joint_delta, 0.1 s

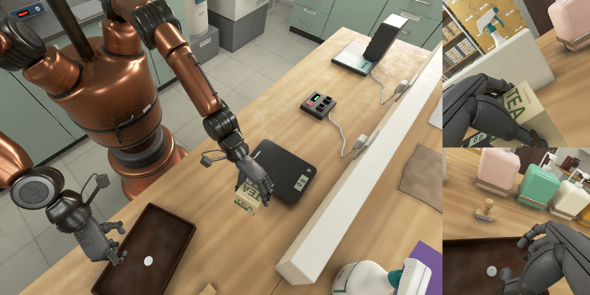R joints 22 45 9 92 67 -7 -64, 623 -275 141, 16 34 -92, 91 -43 0, 23, tips 14 14 91, 14 64 91, 6 37 63, -8 34 55. L joints -17 79 -26 53 7 0 24, 758 30 111, 29 -27 -92, -95 -20 -24, 74, tips 13 6 105, 17 -85 105, 3 -76 106, -11 -77 102. Torso joints 237. Camera 857 -185 692, -39 39 -83, 72 69 -1

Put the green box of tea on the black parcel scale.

R500500501500500500500499t500500500i500500500m500500500r500500500 L507462473573518474514485t499492502i500502501m500504500r500502500
